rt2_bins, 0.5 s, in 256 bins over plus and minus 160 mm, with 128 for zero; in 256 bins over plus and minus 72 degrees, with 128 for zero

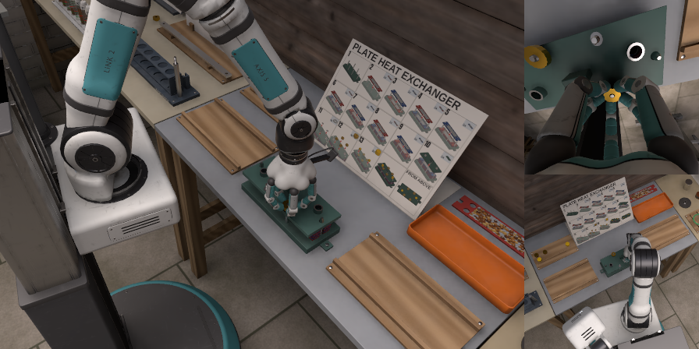R 416 -104 89, 0 0 -100, -83 -56 0, 21, tips 0 -17 146, 18 -5 146, 12 16 146, -12 14 147, -17 -6 146. Base. Camera 50 -701 886, 31 63 -71, 90 -43 2

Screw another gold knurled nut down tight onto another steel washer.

0 128 127 129 140 125 72 242 127 115 135 142 125 136 142 138 138 115 143 140 112 121 138 128 128 128
